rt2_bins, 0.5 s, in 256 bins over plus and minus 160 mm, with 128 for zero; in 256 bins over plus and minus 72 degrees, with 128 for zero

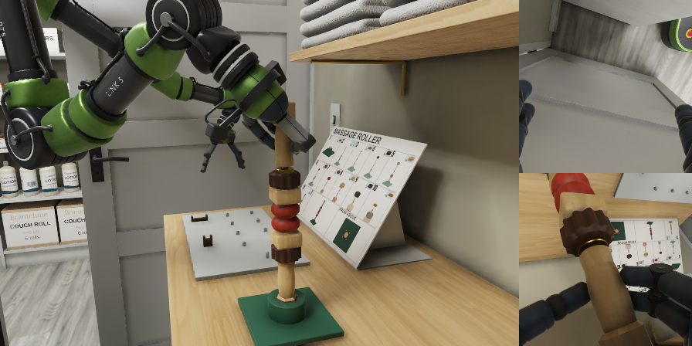R 444 -515 291, 64 30 -71, -17 95 26, 21, tips 0 -19 128, 12 20 130, -12 18 130. L 636 241 108, 0 0 -100, -100 0 0, 126, tips 0 75 145, 12 -74 147, -12 -74 147. Base. Camera 141 -995 378, 45 87 -22, 89 -46 -1

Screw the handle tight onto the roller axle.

0 126 124 129 127 128 26 242 128 128 128 128 127 128 128 128 128 128 129 128 128 128 128 0 128 128 128 128 128 128 128 128 128 128 128 128
